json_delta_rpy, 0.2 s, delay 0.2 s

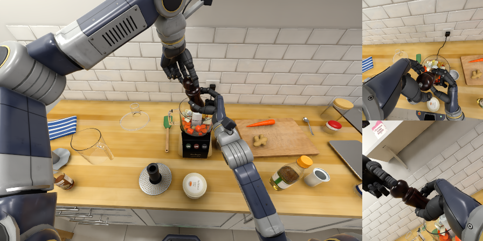R 541 -35 332, 59 80 -7, 77 -54 34, 36, tips 15 20 124, 24 71 126, 6 71 125, -10 43 56, -22 42 51. L 527 -11 405, -21 -44 -87, -82 -40 40, 64, tips 15 -7 124, 24 -86 126, 6 -86 125, -10 -41 66, -22 -39 59. Base. Head 2 46. Camera 115 3 656, 69 2 -72, 4 -100 0

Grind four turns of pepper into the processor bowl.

{"right": {"grip": 0.22}, "left": {"position": {"x": -0.9, "y": -0.1, "z": 0.3}, "rotation": {"roll": -3.6, "pitch": 5.4, "yaw": 18.3}}}
